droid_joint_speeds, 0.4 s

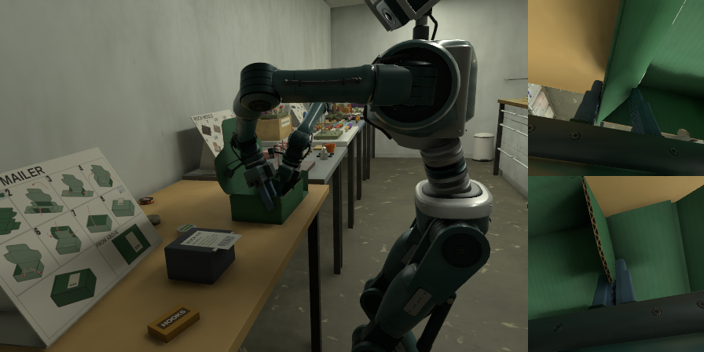R joints 90 31 -123 107 -128 57 -87, 472 -129 18, 39 0 -92, 1 -100 1, 3. L joints 95 20 -121 84 118 -74 54, 412 99 59, -38 1 -93, 1 -100 -2, 36. Torso joints 403. Base. Camera 57 1056 393, 36 -90 -24, -93 -35 -6

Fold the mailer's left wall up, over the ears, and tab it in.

[0.00, 0.00, 0.00, 0.00, 0.00, 0.00, 0.00, 1.00, -0.11, 0.04, -0.02, -0.09, -0.02, -0.01, -0.13, 0.86, 0.000, 0.000, 0.000, 0.000]
